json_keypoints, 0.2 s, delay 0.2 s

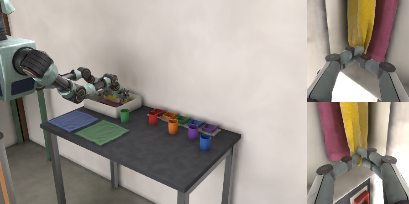R 762 -79 73, 63 12 -76, 77 1 64, 0, tips 0 -6 142, 12 7 147, -12 12 145. L 760 102 73, 64 -11 -76, -77 -1 -64, 0, tips 0 -1 141, 12 4 145, -12 -12 144. Base. Camera -634 -1414 844, 73 57 -38, 61 -79 -1
{"right": {"points": [685.9, -93.8, 164.9, 754.2, -79.4, 66.8, 769.6, -79.2, 79.6], "thumb": [0.0, -5.6, 141.9], "index": [11.5, 7.4, 146.8], "middle": [-11.5, 12.4, 144.6]}, "left": {"points": [683.3, 115.0, 165.0, 752.1, 102.3, 66.9, 767.4, 102.5, 79.7], "thumb": [0.0, -0.9, 140.5], "index": [11.5, 3.6, 144.6], "middle": [-11.5, -12.3, 143.6]}, "base": [0.0, 0.0, 0.000]}

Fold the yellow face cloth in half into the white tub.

{"right": {"points": [671.0, -92.9, 151.3, 730.4, -79.9, 47.3, 746.8, -79.8, 58.6], "thumb": [0.0, 15.4, 128.8], "index": [11.5, -17.8, 133.1], "middle": [-11.5, -3.3, 137.0]}, "left": {"points": [668.8, 113.2, 151.5, 728.0, 102.3, 47.2, 744.5, 102.5, 58.5], "thumb": [0.0, -18.7, 128.5], "index": [11.5, 23.2, 132.3], "middle": [-11.5, 1.3, 137.2]}, "base": [-0.1, -0.2, 0.000]}
